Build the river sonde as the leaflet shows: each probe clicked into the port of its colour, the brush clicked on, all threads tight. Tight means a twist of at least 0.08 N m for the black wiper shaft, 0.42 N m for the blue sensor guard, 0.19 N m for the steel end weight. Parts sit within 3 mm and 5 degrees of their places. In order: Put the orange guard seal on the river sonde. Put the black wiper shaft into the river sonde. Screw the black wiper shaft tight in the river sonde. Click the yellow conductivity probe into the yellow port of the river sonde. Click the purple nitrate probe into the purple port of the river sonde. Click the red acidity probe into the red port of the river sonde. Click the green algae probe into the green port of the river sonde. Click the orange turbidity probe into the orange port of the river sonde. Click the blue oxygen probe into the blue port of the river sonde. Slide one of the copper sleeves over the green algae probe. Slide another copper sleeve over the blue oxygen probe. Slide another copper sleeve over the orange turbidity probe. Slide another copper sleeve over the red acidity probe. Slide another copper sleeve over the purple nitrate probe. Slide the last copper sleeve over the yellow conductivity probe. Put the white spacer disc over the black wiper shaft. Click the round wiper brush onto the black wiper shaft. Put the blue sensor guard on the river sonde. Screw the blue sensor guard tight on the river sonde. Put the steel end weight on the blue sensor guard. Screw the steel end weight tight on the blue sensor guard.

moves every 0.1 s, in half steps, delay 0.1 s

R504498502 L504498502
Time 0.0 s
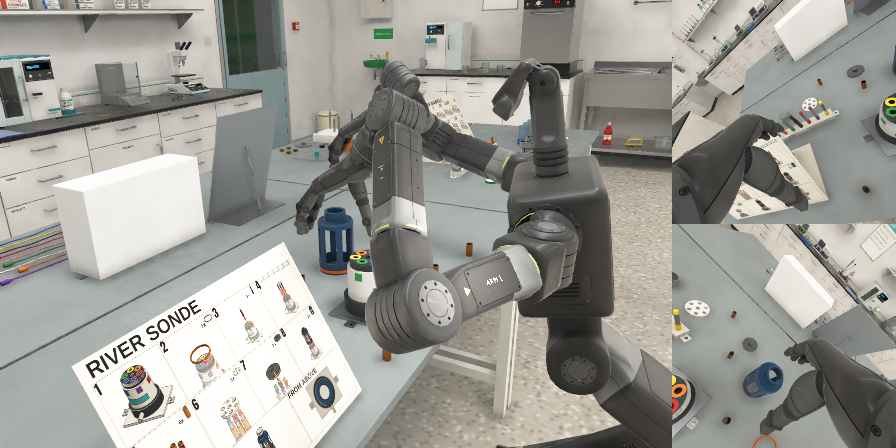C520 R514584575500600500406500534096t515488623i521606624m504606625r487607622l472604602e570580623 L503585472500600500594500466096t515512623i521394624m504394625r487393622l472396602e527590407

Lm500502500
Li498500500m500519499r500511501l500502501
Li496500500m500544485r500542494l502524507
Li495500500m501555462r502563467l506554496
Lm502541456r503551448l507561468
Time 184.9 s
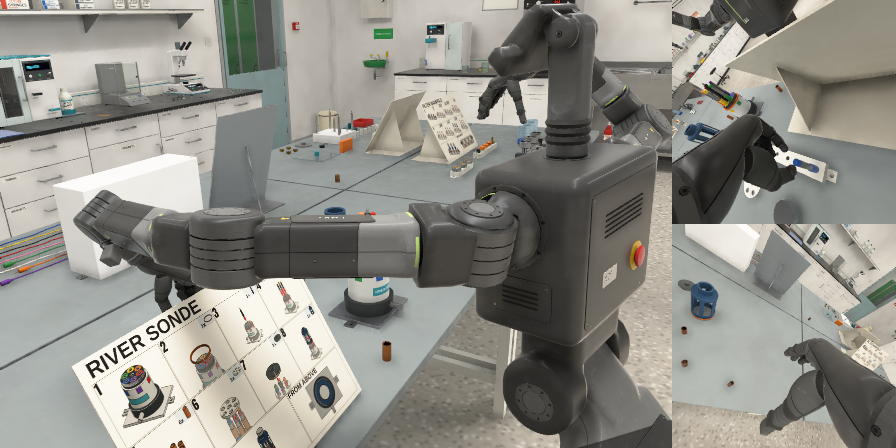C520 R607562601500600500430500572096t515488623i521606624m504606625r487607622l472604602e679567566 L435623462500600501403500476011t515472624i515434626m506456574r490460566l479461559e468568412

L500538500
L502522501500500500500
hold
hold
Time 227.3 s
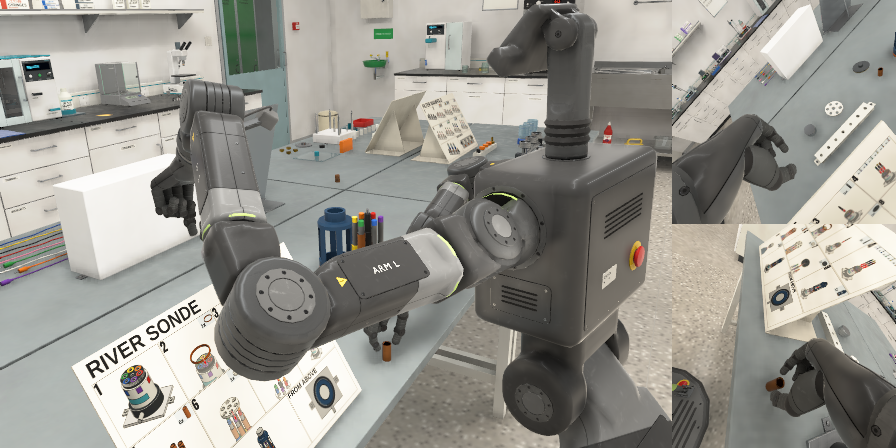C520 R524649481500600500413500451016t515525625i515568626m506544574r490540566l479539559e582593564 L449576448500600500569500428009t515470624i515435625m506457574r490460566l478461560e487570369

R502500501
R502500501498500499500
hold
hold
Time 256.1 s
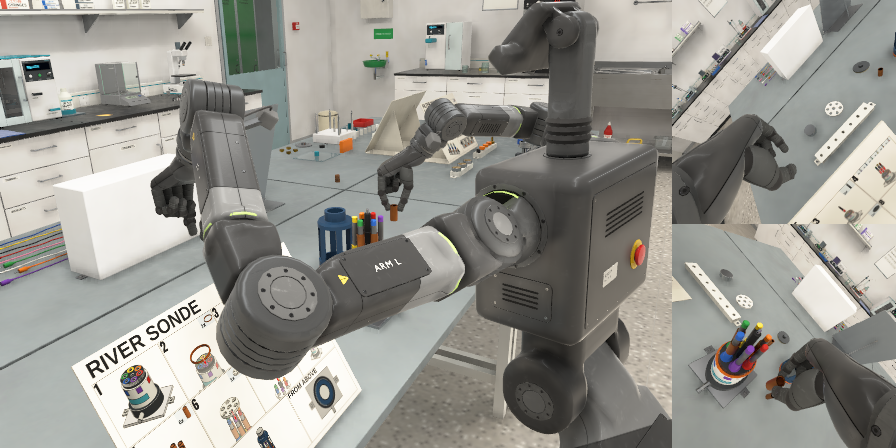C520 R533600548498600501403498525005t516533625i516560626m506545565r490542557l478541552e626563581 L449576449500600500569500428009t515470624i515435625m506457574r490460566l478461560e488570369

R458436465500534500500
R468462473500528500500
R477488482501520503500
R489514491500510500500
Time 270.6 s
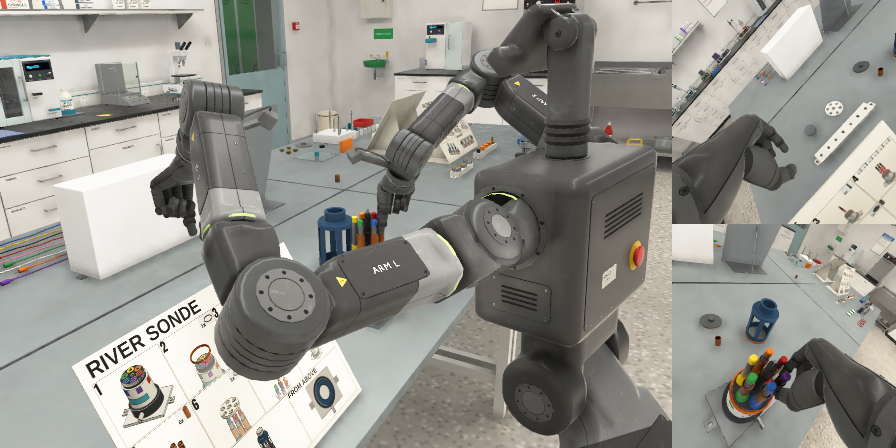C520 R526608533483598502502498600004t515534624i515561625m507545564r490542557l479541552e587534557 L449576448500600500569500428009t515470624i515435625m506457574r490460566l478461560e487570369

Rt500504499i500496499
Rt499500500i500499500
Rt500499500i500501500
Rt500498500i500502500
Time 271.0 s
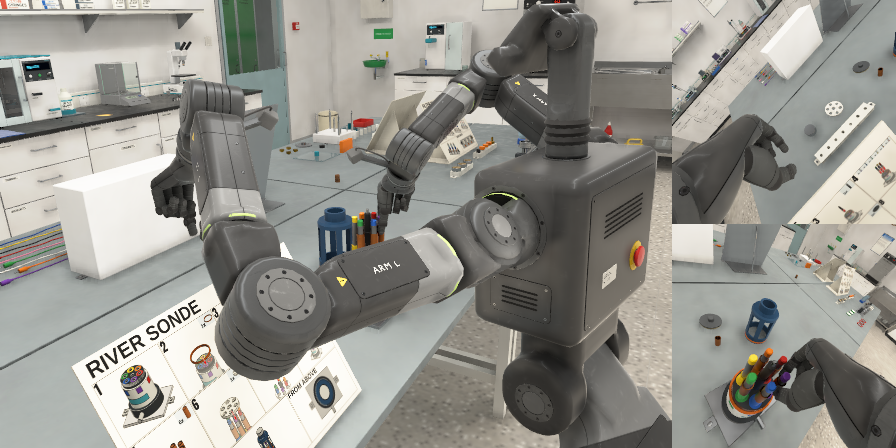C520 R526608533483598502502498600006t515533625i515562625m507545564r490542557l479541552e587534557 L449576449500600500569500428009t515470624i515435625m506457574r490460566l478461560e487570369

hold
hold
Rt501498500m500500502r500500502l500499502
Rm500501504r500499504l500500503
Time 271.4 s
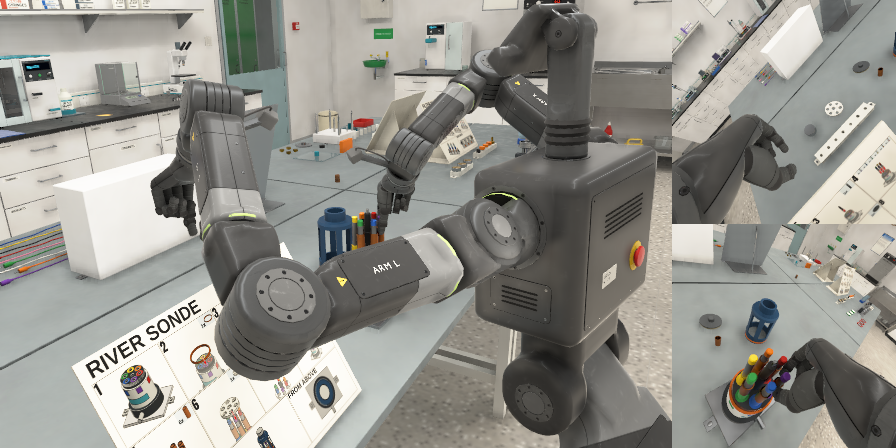C520 R526607533483598502502498600008t515531624i515564625m507545564r490542557l479541552e587534557 L449576449500600500569500428009t515470624i515435625m506457574r490460566l478461560e487570369

R502488501t500498500m499499506l500500503e501488492
R502468501m499500504l500500503
R502444501r500500502l501498504
R498426504m500500502r500500502
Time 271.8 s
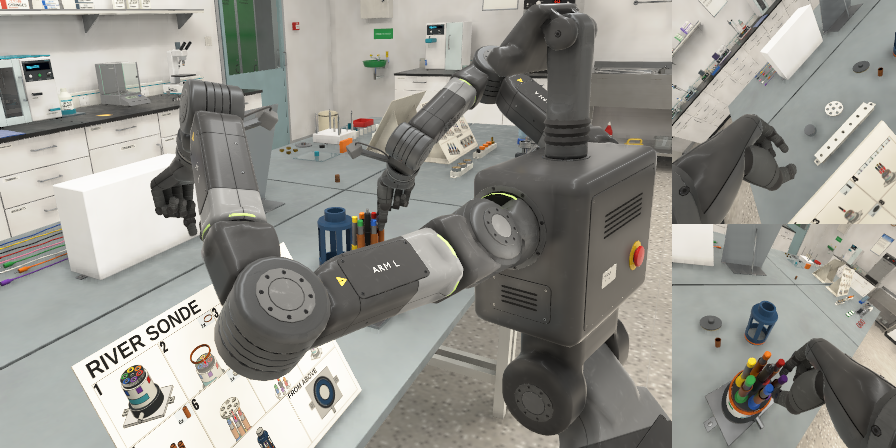C520 R526604533483598502502498600010t515529625i515564625m506544570r490541561l478541556e588532556 L449576449500600500569500428009t515470624i515435625m506457574r490460566l478461560e487570369

R491430511500492500500m500500502r500500502l501499503
R481450520501482498500m500500502r500500502
R467472532502472496500m500500502r500500502l500500501
R458488538502464496500m500500502r500500502
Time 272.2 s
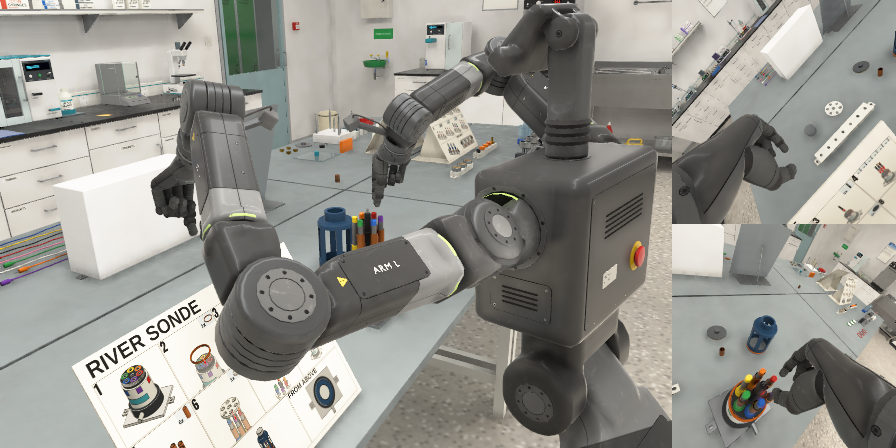C520 R523591535483599501494498600010t515529624i515564625m506544572r490541564l479539559e593528557 L449576448500600500569500428009t515470624i515435625m506457574r490460566l478461560e487570369

R452498542502462496500e511516520
R452500542501462498500m500500501e509518519
R452502541501462498500m500499501e507524520
R455506540501460498500e505526519
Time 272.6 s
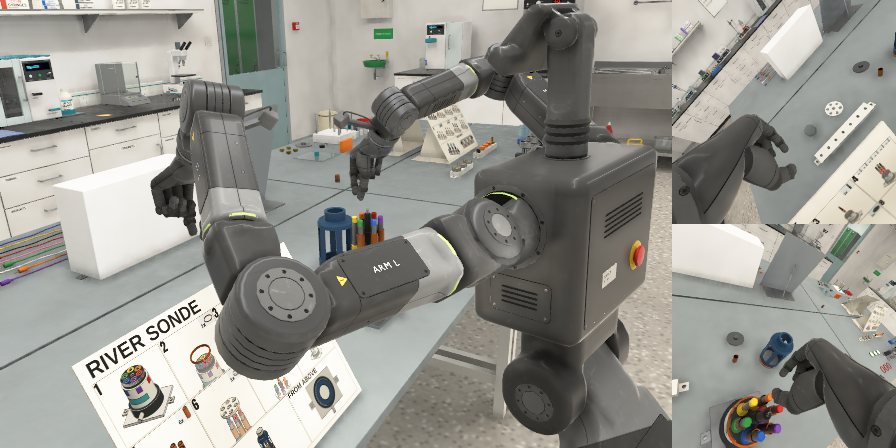C520 R513591543487599498468498595010t515529624i515564625m506544573r490541566l478539560e595531561 L449576449500600500569500428009t515470624i515435625m506457574r490460566l478461560e487570369

R457514536501460498500
R458518532501460498500
R460526528502462496500
R463530526503462499500
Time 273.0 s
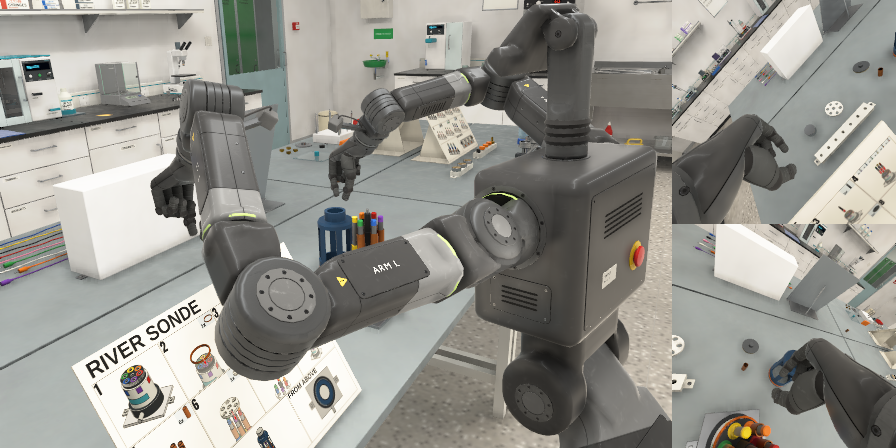C520 R503594550490599495442499582009t515529624i515564625m506543574r490541566l478539560e596537565 L449576449500600500569500428009t515470624i515435625m506457574r490460566l478461560e487570369

R465536520504462500500
R469542517504462500500
R470548513503460499500
R473554512503460499500e487542510
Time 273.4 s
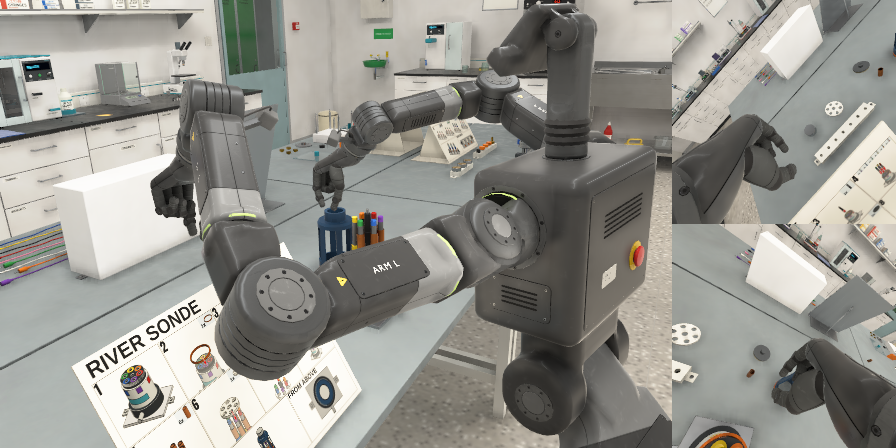C520 R496602554494600495422498563009t515529624i515564625m506543574r490541566l478539560e594545568 L449576449500600500569500428009t515470624i515435625m506457574r490460566l478461560e487570369

R474554511504462500500e490542509
R474556511504462500500e485542505
R474556511503462499500
R474554511503462499500
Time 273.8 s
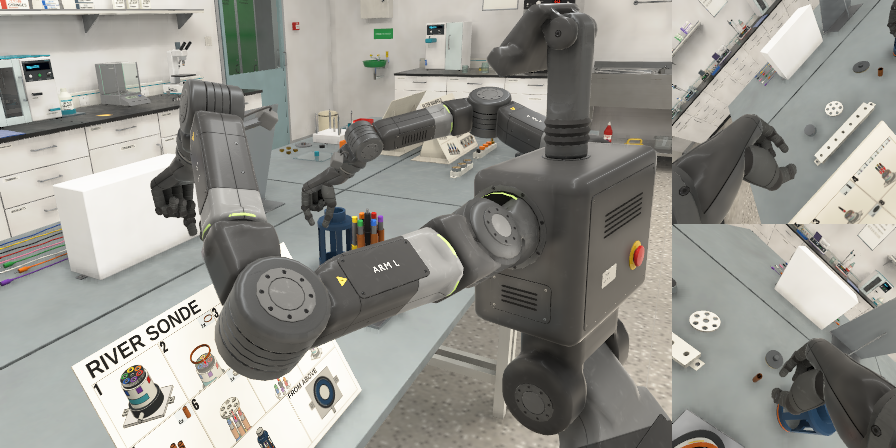C520 R490614557497600496408498539009t515529624i515564625m506543574r490541566l478539560e591554570 L449576449500600500569500428009t515470624i515435625m506457574r490460566l478461560e487570369

R475554509503462499500
R474554511504462500500
R472554510504460500500
R474554511504460500500
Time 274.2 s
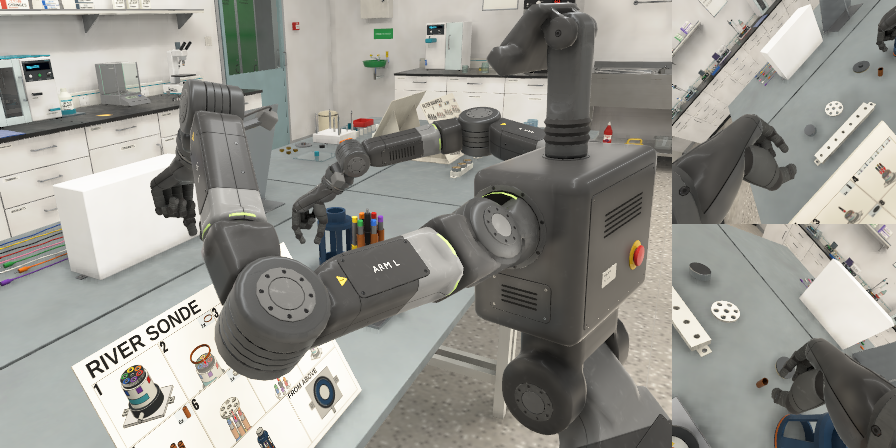C520 R484626559499600498401499512009t515529624i515564625m506543574r490541566l478539560e587565569 L449576449500600500569500428009t515470624i515435625m506457574r490460566l478461560e487570369

R476558510504464500500
R481560509504468500500
R487556505502476501500
R493548501
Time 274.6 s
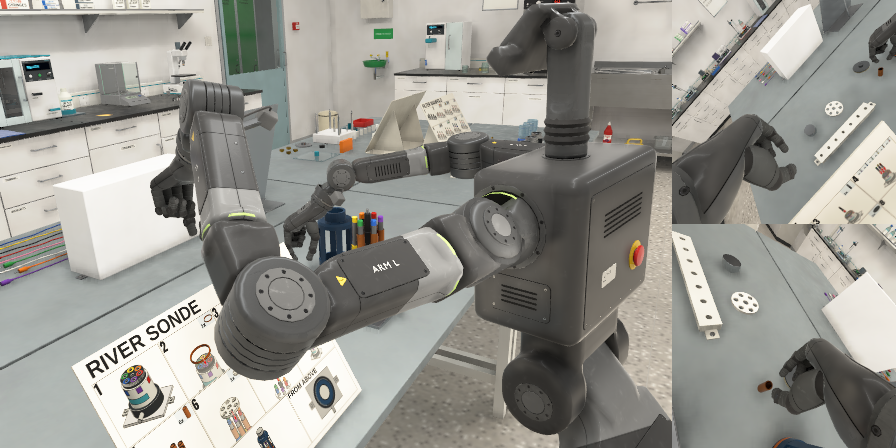C520 R479638561500600500401500487009t515529624i515564625m506543574r490541566l478539560e580577565 L449576449500600500569500428009t515470624i515435625m506457574r490460566l478461560e487570369

R499532502e491516492
R502514501
hold
R503498499
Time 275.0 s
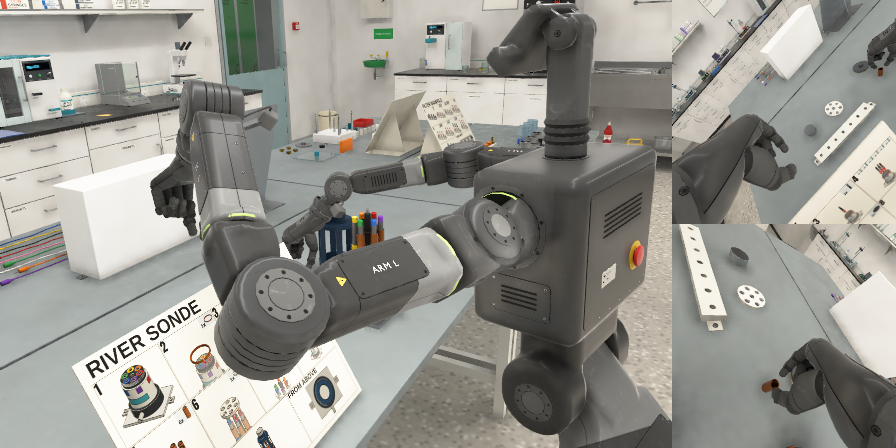C520 R478644561500600500401500485009t515529624i515564625m506543574r490541566l478539560e578582563 L449576449500600500569500428009t515470624i515435625m506457574r490460566l478461560e487570369

hold
hold
R502510501t500496500i500504500
R502520501
R503524499
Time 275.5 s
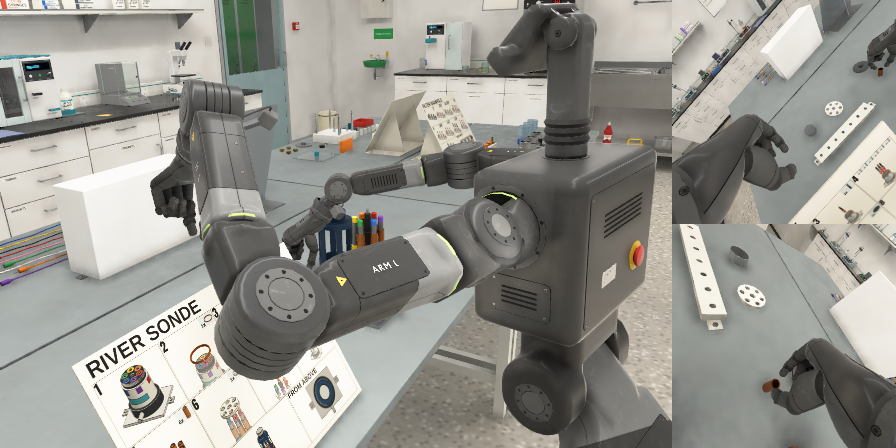C520 R478646561500600500401500485012t515528625i516566625m506543574r490541566l478539560e578583563 L449576449500600500569500428009t515470624i515435625m506457574r490460566l478461560e487570369

R503520499
R503512499
R502504501
hold
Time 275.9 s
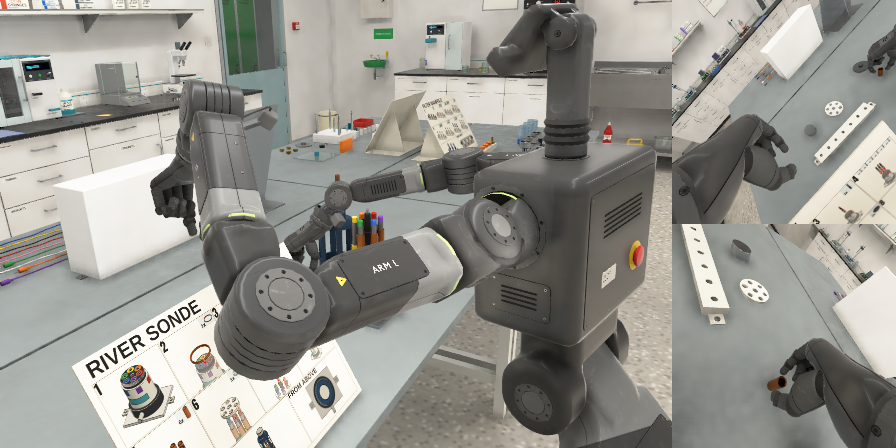C520 R478650561500600500401500485015t515525625i516568625m506543574r490541566l478539560e578586562 L449576449500600500569500428009t515470624i515435625m506457574r490460566l478461560e487570369

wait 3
Rt500504500i499497500
Rt500506500i500495500
Rt500506500i500495500
Rt500505500i500494500
Rt500505500i500495500
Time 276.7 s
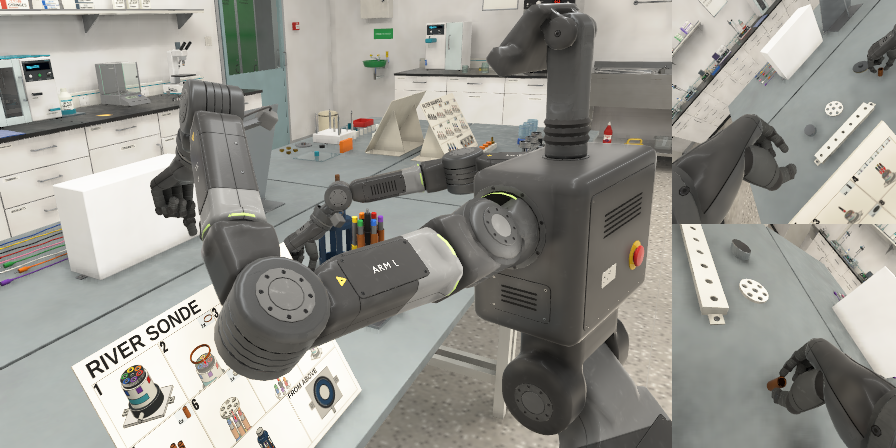C520 R478650561500600500401500485008t515530625i515564626m506543574r490541566l478539560e578586562 L449576449500600500569500428009t515470624i515435625m506457574r490460566l478461560e487570369

Rt500505500i501494500
Rt500503499i500496499
Rt501507497i501493497m500500498r500500498l501500498
R503496499t501508497i501493497m500500497r500500497
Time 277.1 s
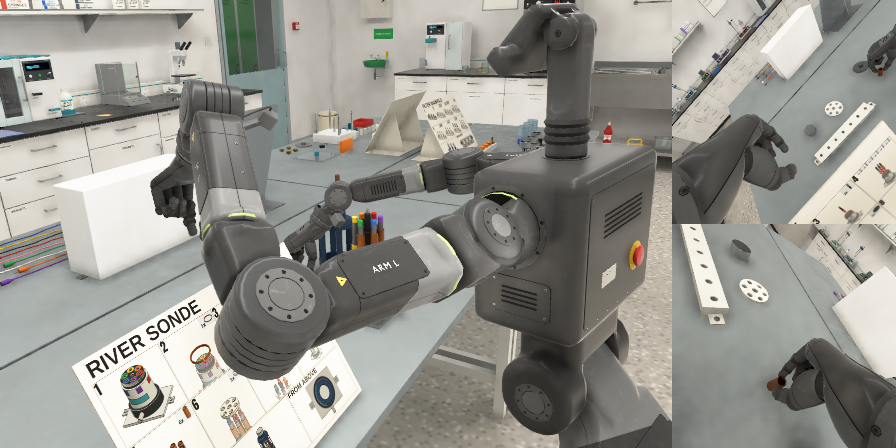C520 R478650561500600500401500485005t515532625i515561626m506543574r490541566l478539560e578586562 L449576449500600500569500428009t515470624i515435625m506457574r490460566l478461560e487570369

R503482499t501510498i502491498m500500497l501500497
R504468502m500500497r500500497
R504462502i501491498m500500497r500500497l500500498
R503464499m500500497l500500498
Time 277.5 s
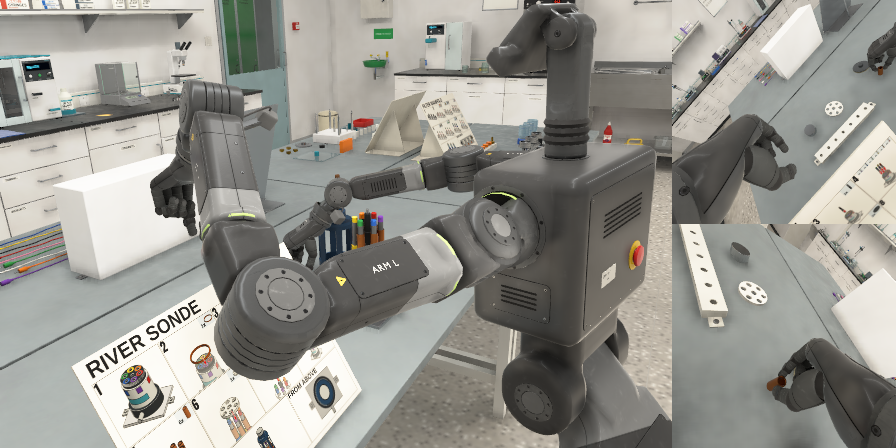C520 R478647561500600500401500485004t515533625i516560626m506543571r490540563l479539557e578584563 L449576449500600500569500428009t515470624i515435625m506457574r490460566l478461560e487570369

R503476499m500500497r500500497l500500498
R502488501
Rt501509497m500500497r500501498l500501498
hold
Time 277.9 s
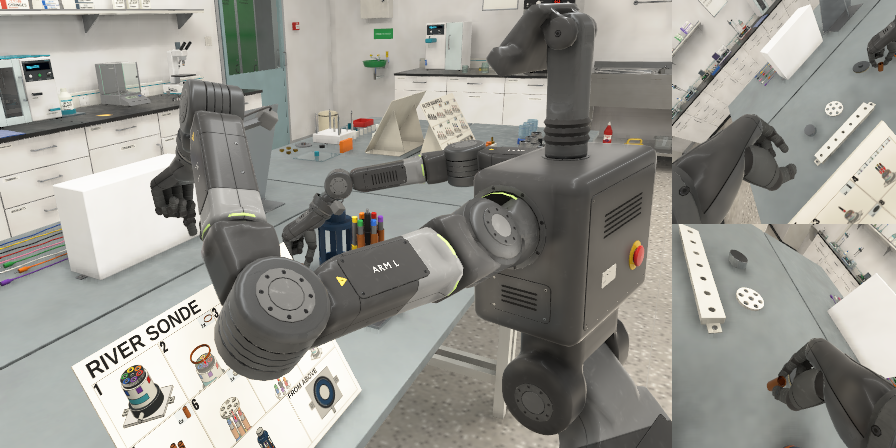C520 R478642561500600500401500485004t515533625i515560626m506544567r490540559l479539554e579582563 L449576449500600500569500428009t515470624i515435625m506457574r490460566l478461560e487570369

hold
R511486494500490500500m500501499r500501499l500501499
R519470486500482500500
R526454480500472500500
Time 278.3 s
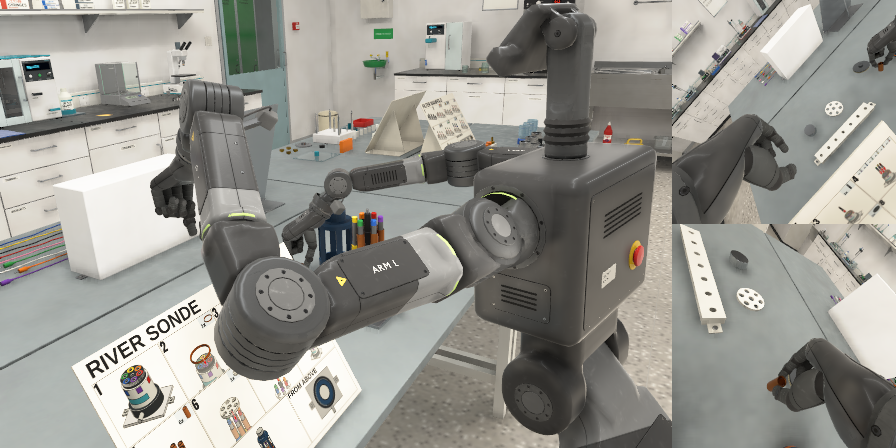C520 R478642561500600500402500482004t515533625i515560626m507544565r490541558l478541553e579582564 L449576449500600500569500428009t515470624i515435625m506457574r490460566l478461560e487570369

R532446477500466500500e515478515
R534442475500462500500e516476513
R535442474500460500500
R534440471498460499500
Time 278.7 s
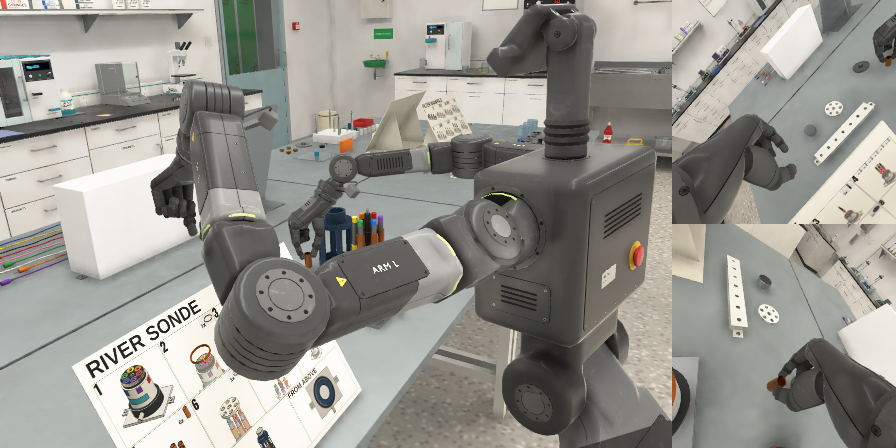C520 R484632556500600500408500461004t515533625i515560626m507545565r490542558l478541552e583578567 L449576449500600500569500428009t515470624i515435625m506457574r490460566l478461560e487570369

R534442471498462499500
R535442474498462499500
R535442474500462500500
R535442474500462500500
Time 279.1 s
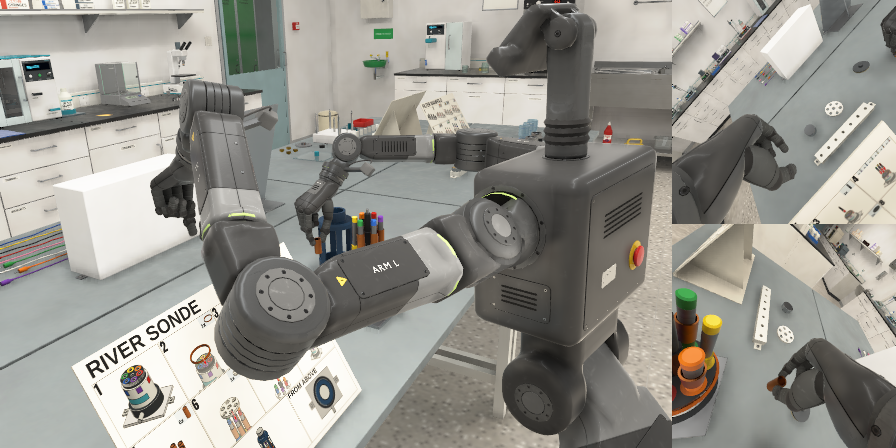C520 R490620550500600500422500437004t515533625i515560626m507545565r490542558l478541552e585575569 L449576449500600500569500428009t515470624i515435625m506457574r490460566l478461560e487570369

R536440472500460500500e494472498
R535442474498462499500
R533442473498462499500
R533442473498462499500
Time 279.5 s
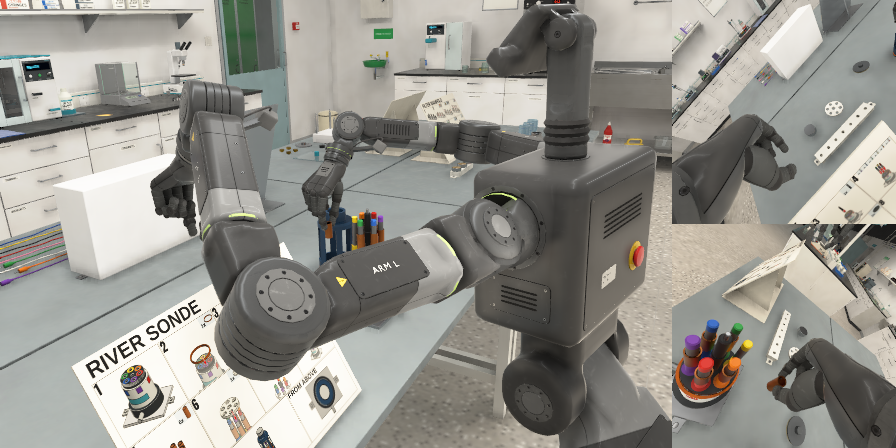C520 R497608545499600500443499418004t515533625i515560626m507545565r490542558l478541552e585570569 L449576449500600500569500428009t515470624i515435625m506457574r490460566l478461560e487570369

R533440473500462500500
R535444474501462498500
R535442474501462498500
R533444473498462499500e485468485
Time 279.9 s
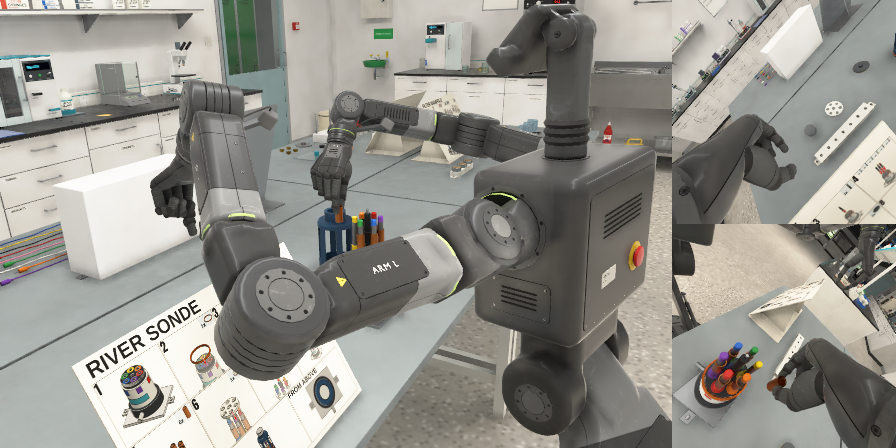C520 R504597539499600500467500406004t515533625i515560626m507545565r490542558l478541552e583566567 L449576449500600500569500428009t515470624i515435625m506457574r490460566l478461560e487570369

R532450475498464499500
R528468479500468500500
R521492485500476500500
R515514491
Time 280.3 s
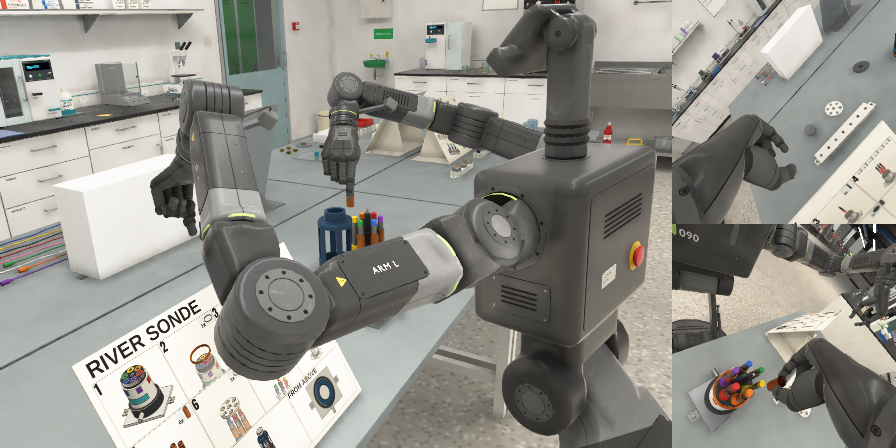C520 R510587534500600499492499400004t515533625i515560626m507545565r490542558l478541552e581561565 L449576449500600500569500428009t515470624i515435625m506457574r490460566l478461560e487570369

R508526497
R504522500501500498500
hold
R503500499
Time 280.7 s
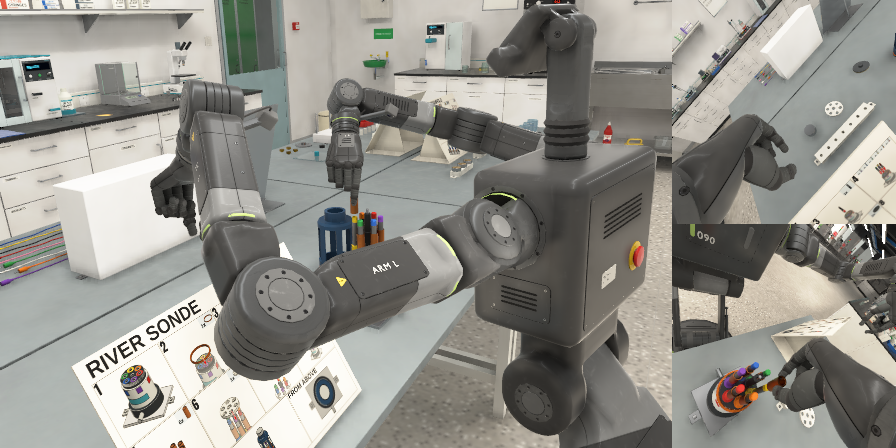C520 R511592533500600499498499400004t515533625i515560626m507545565r490542558l478541552e581563565 L449576449500600500569500428009t515470624i515435625m506457574r490460566l478461560e487570369

hold
hold
hold
R504504502497500501500
R502512501495500502500
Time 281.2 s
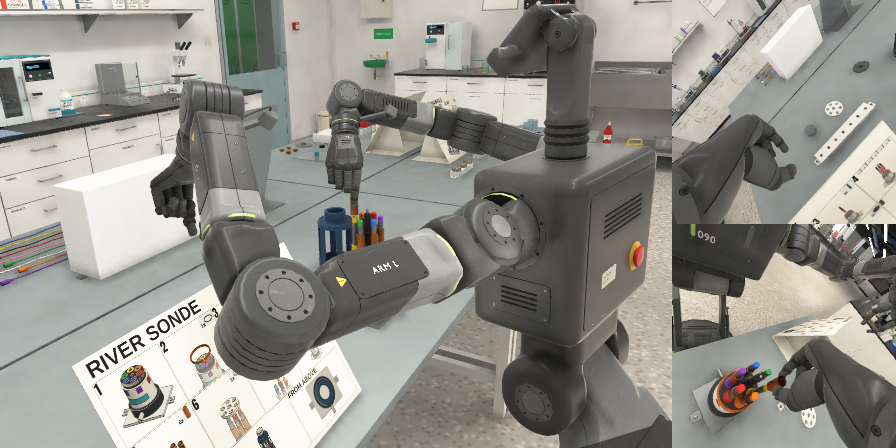C520 R511592533501600499498499400004t515533625i515560626m507545565r490542558l478541552e581563565 L449576449500600500569500428009t515470624i515435625m506457574r490460566l478461560e487570369

R502516501
R504514502
R504506500
hold
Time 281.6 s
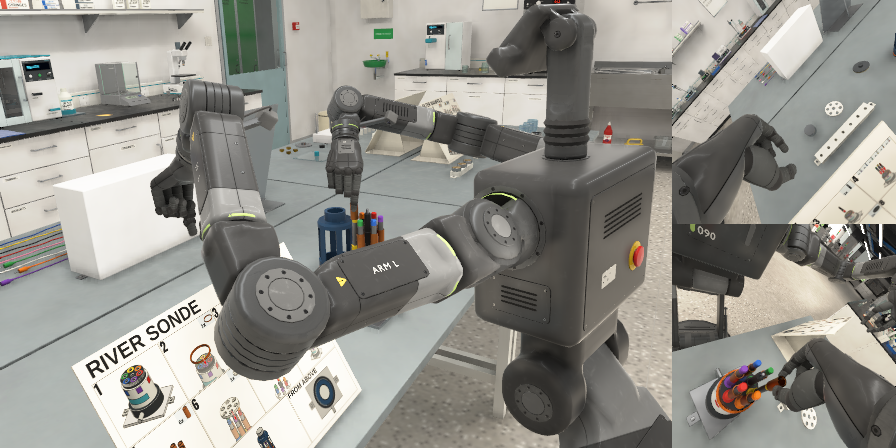C520 R511595533500600497498497400004t515533625i515560626m507545565r490542558l478541552e582566566 L449576449500600500569500428009t515470624i515435625m506457574r490460566l478461560e487570369

R503498499
hold
hold
R502514501500500489500
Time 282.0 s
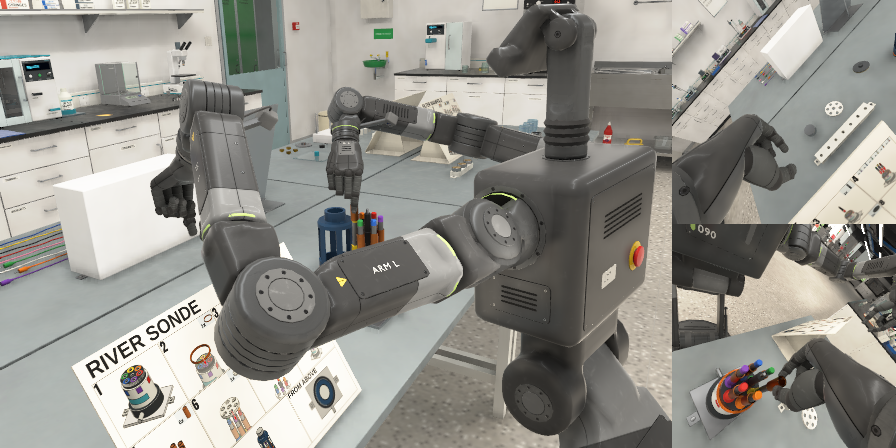C520 R511595533500600497498497400004t515533625i515560626m507545565r490542558l478541552e582566566 L449576449500600500569500428009t515470624i515435625m506457574r490460566l478461560e487570369

R500532500500500480500
R498544499499498476500
R497544501499498478500e466512473
R500538500500500485500
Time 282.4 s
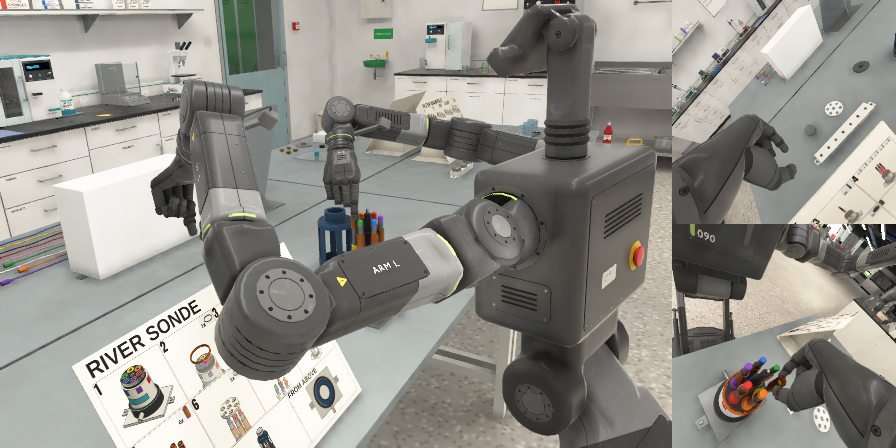C520 R511601533511599497498497400004t515533625i515560626m507545565r490542558l478541552e577569563 L449576449500600500569500428009t515470624i515435625m506457574r490460566l478461560e487570369

R502528501
R504516500
hold
hold
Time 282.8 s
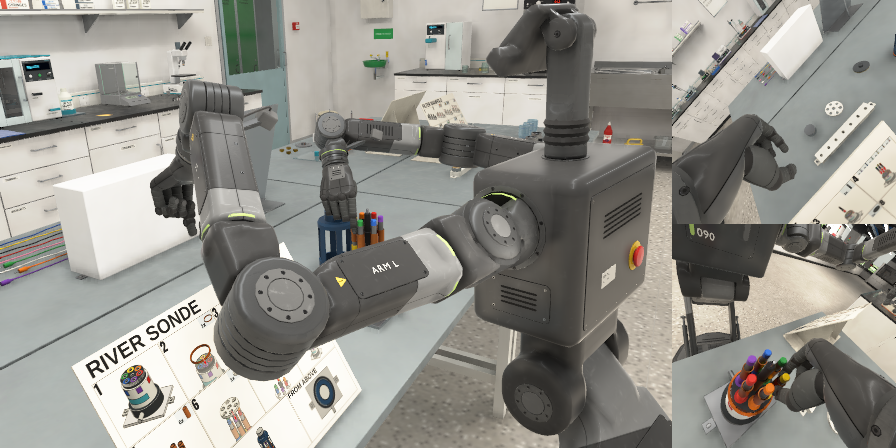C520 R511607533518598497498497400004t515533625i515560626m507545565r490542558l478541552e575571561 L449576449500600500569500428009t515470624i515435625m506457574r490460566l478461560e487570369

R502498501
hold
Rt501506499i501493498
Rt500502499i500498499
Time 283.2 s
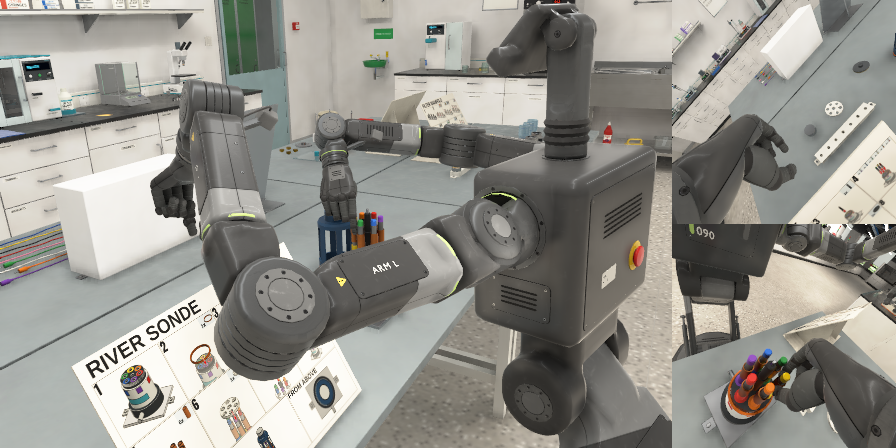C520 R511608533518598497498497400004t515533625i515560626m507545565r490542558l478541552e575571561 L449576449500600500569500428009t515470624i515435625m506457574r490460566l478461560e487570369

Rt500499500i500501500
Rt500499500
Rt500498500i500502500
Rt500498500i499502500
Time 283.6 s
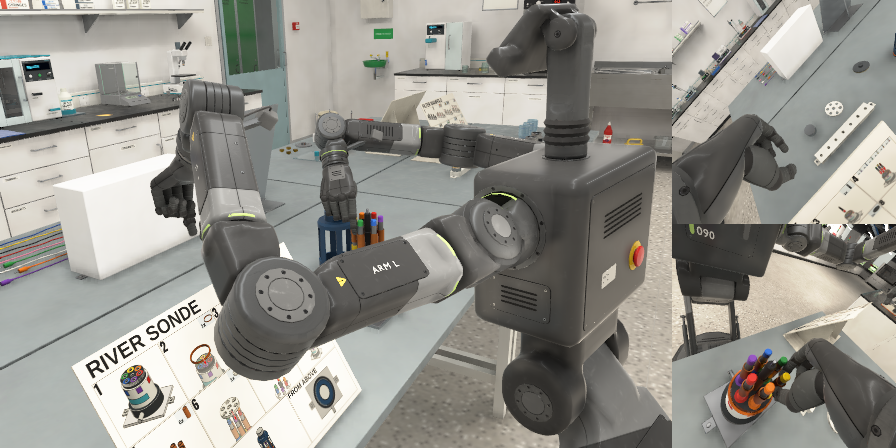C520 R511608533518598497498497400007t515531625i515562626m507545565r490542558l478541552e575571561 L449576449500600500569500428009t515470624i515435625m506457574r490460566l478461560e487570369

Rt500497500i499504500
Rt500499500m500500502r500500502l500499502
Ri500501500m500501504r500498503l500499504
Rr500498503
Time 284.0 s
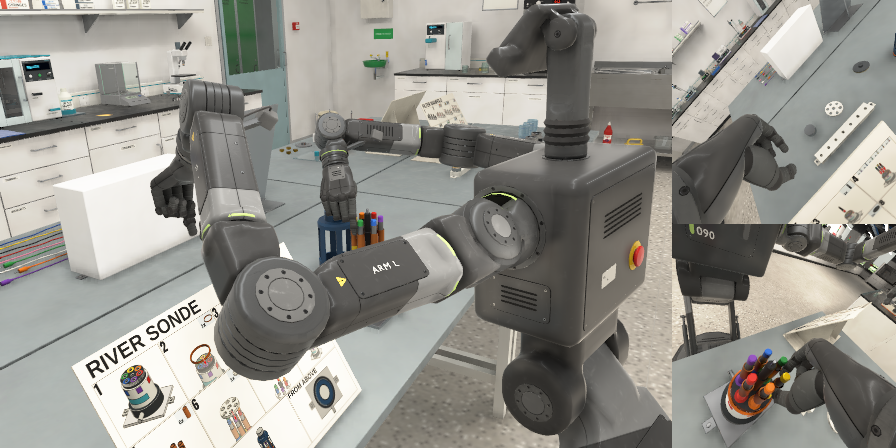C520 R511608533518598497498497400011t515529625i515565626m507545565r490542558l478541553e575571561 L449576449500600500569500428009t515470624i515435625m506457574r490460566l478461560e487570369

R503494499m500500502r500499503l501499502
R503478499m500500501
R504458500m500499501
R504438500i500500499m500500502r500500502l500500502
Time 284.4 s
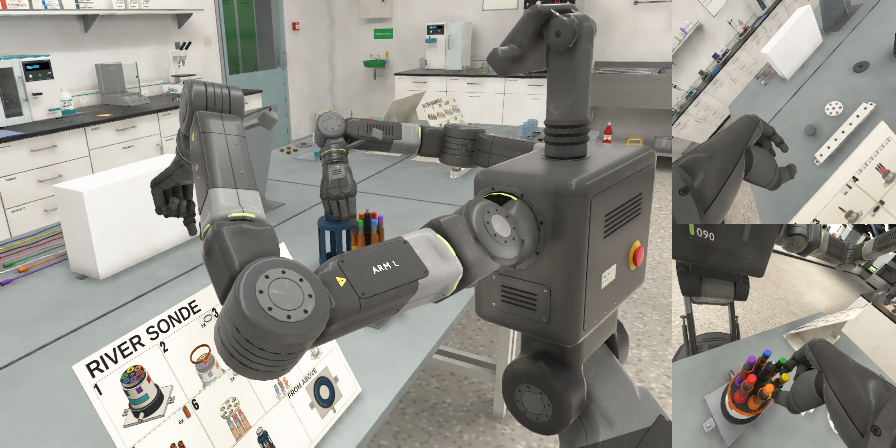C520 R511606533518598497498497400011t515529625i515565626m507545568r490540562l479540556e575570561 L449576449500600500569500428009t515470624i515435625m506457574r490460566l478461560e487570369

R504430500i500499499
R503440499500500504500m499500502r500500502
R504460500502500512500m499500502r500500502l500500501e510474507
R506476501504500521500
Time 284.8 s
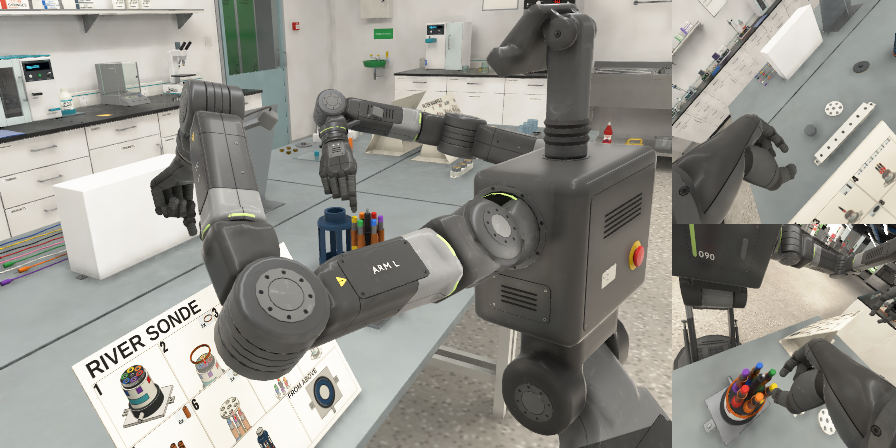C520 R511594533516599497498497400010t515529625i515564625m507545570r490540564l478540558e574564560 L449576449500600500569500428009t515470624i515435625m506457574r490460566l478461560e487570369

R508484501505500528500m500500502l501500501
R508490501504500521500r500500501
hold
Rm500499501
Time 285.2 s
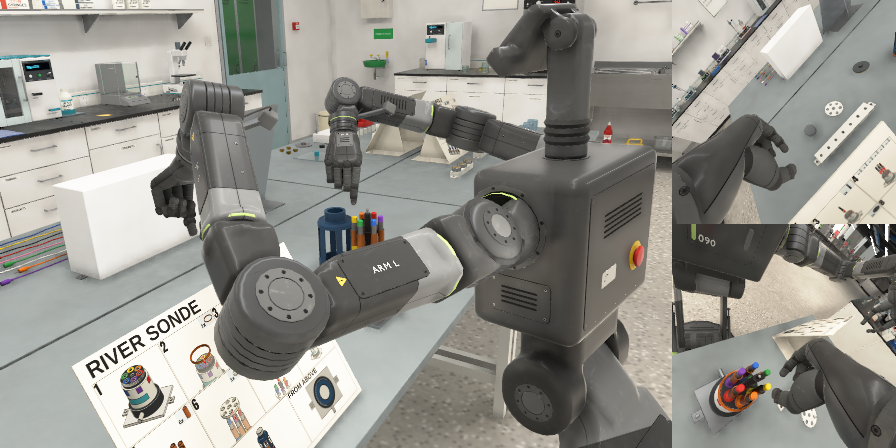C520 R511590533501600500498500400010t515529625i515564625m506544573r490540565l479539559e581562565 L449576449500600500569500428009t515470624i515435625m506457574r490460566l478461560e487570369

hold
Rm500499501
R504498500499500502500m500500501
hold
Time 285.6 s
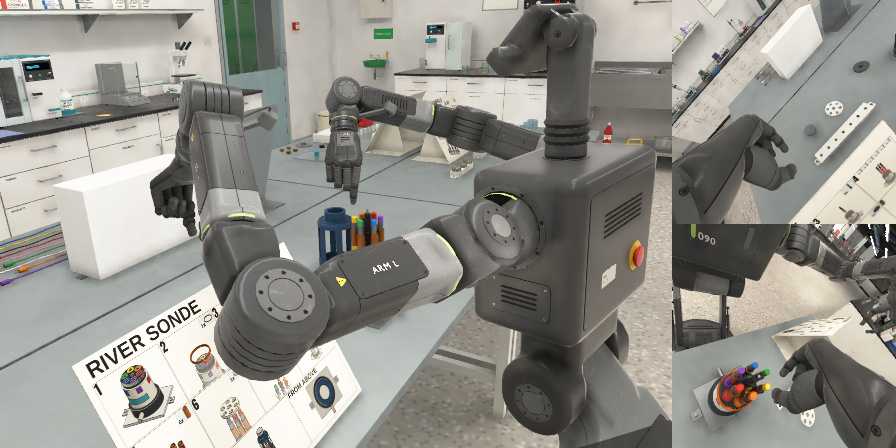C520 R511590533501600500498500400010t515529625i515564625m506543574r490540566l479539559e581562565 L449576449500600500569500428009t515470624i515435625m506457574r490460566l478461560e487570369

hold
R503476499
R503454499
R503448499
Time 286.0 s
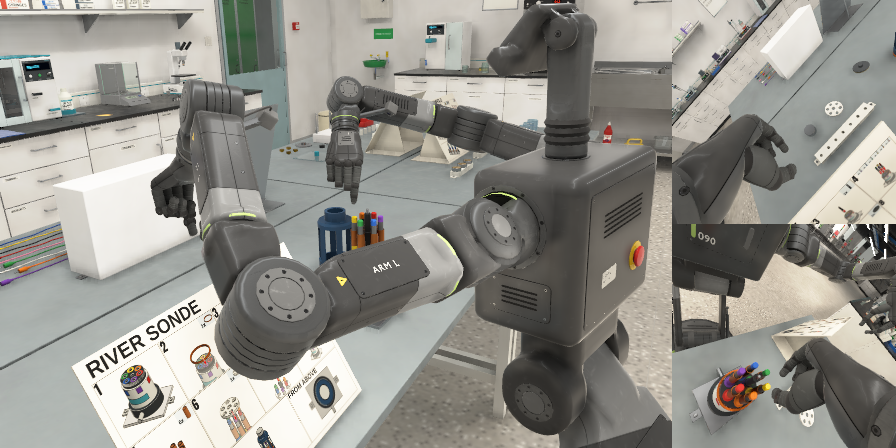C520 R511587533500600500498500400010t515529625i515564625m506544574r490540566l479539559e581560564 L449576449500600500569500428009t515470624i515435625m506457574r490460566l478461560e487570369

R503458499
R503474499
hold
R504496502
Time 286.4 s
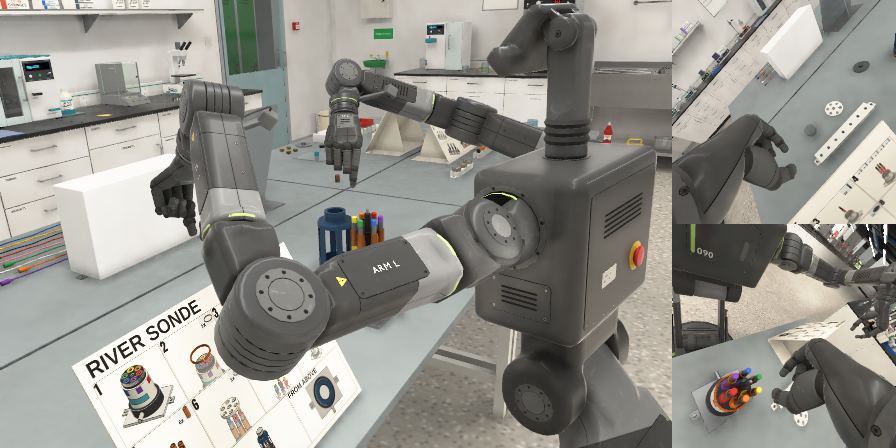C520 R511580533500600500498500400010t515529625i515564625m506544574r490540566l479539559e580558563 L449576449500600500569500428009t515470624i515435625m506457574r490460566l478461560e487570369

hold
hold
B501507507
B502518518
B504531531
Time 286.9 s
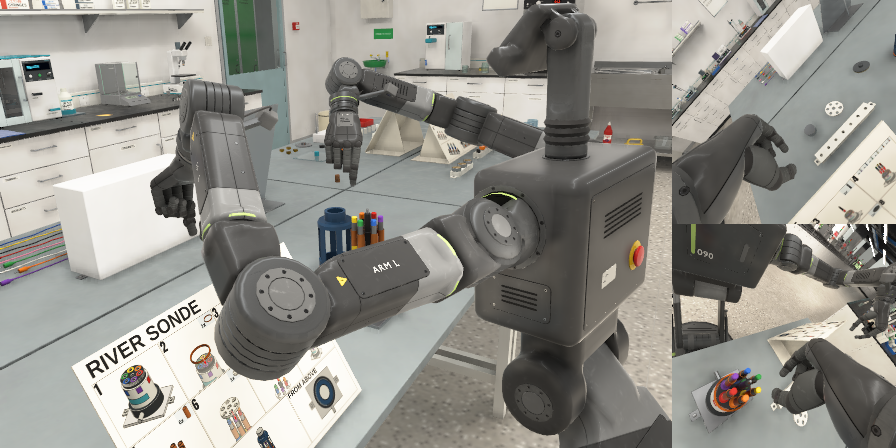C520 R511580533500600500499500400010t515529625i515564625m506544574r490540566l479539559e578557562 L449576448500600500570500428009t515470624i515435625m506457574r490460566l478461560e487570368

B504542541
B505549548
B505550550
B505548548
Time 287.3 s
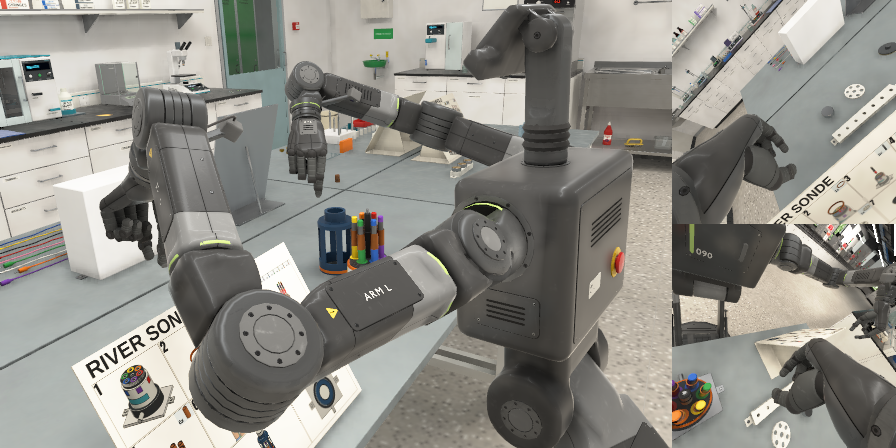C520 R489580512500600500510500400010t515529625i515564625m506544574r490540566l479539559e554557549 L437576421500600500577499437009t515470624i515435625m506457574r490460566l478461560e485570346

B504543543
B503534534
B502522522
hold
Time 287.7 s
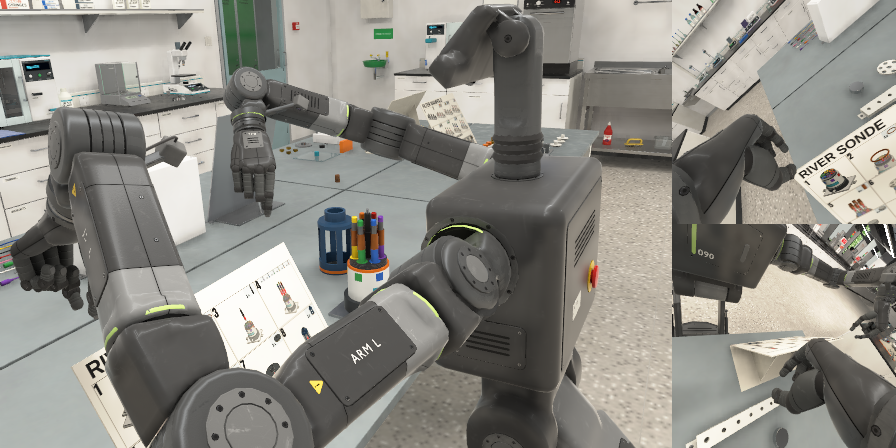C520 R469580486500600500522500402010t515529625i515564625m506544574r490540566l479539559e529557533 L429576389501600500585500447009t515470624i515435625m506457574r490460566l478461560e486570322

hold
hold
hold
hold
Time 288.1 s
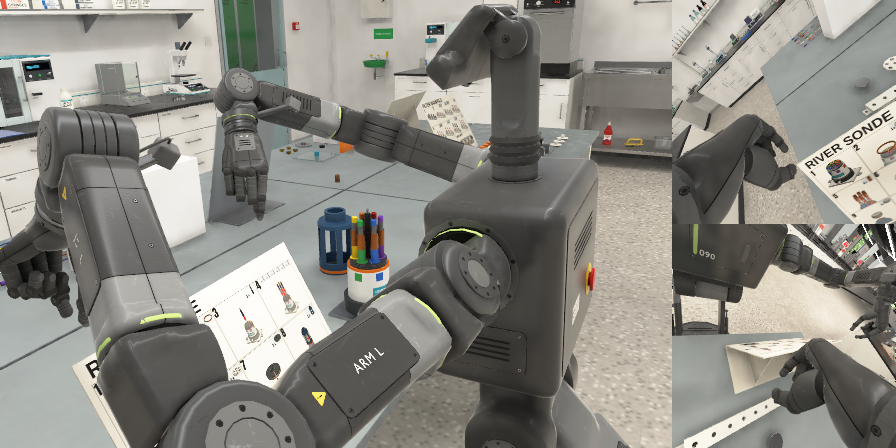C520 R468580485500600500524500403010t515529625i515564625m506544574r490540566l479539559e526558530 L429575387500600500585500448009t515470624i515435625m506457574r490460566l478461560e486569319

hold
hold
hold
hold
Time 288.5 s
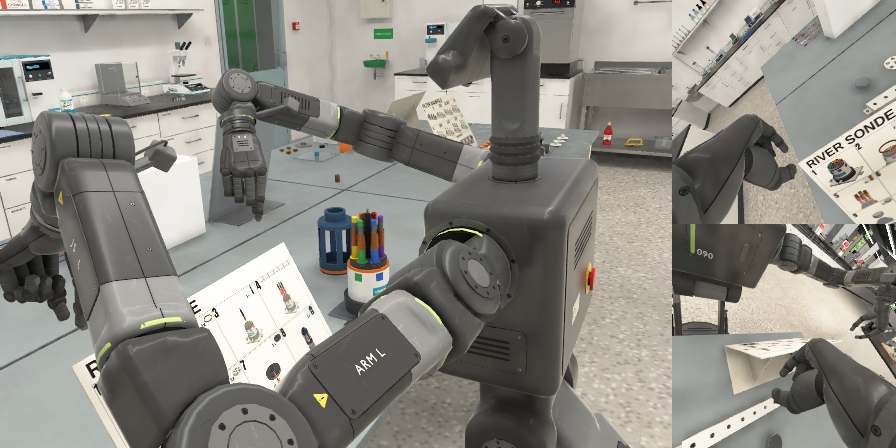C520 R467580483500600500524500403010t515529625i515564625m506544574r490540566l479539559e526557530 L428576386501600500585500448009t515470624i515435625m506457574r490460566l478461560e486570319

hold
R502500501500502500500
R496508505500512500500
R493520512500524500500
